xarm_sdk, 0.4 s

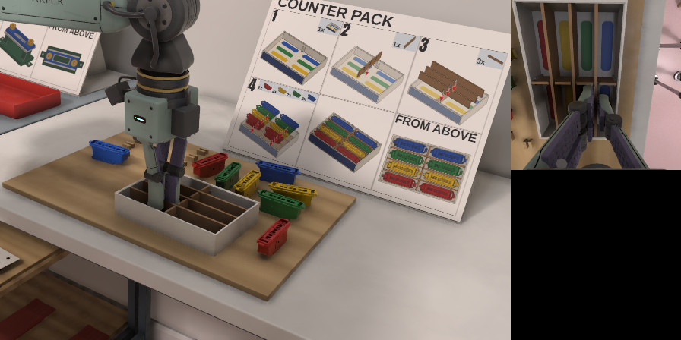R 608 -112 866, 0 0 -100, -100 9 0, 5. Camera 44 -477 1236, 83 34 -43, 42 -90 10
arm.set_servo_cartesian([608.1, -111.5, 866.0, -179.9, -0.1, -95.3])
arm.set_gripper_position(36)

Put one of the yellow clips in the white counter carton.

arm.set_servo_cartesian([609.2, -112.4, 872.3, -179.9, -0.2, -96.4])
arm.set_gripper_position(106)
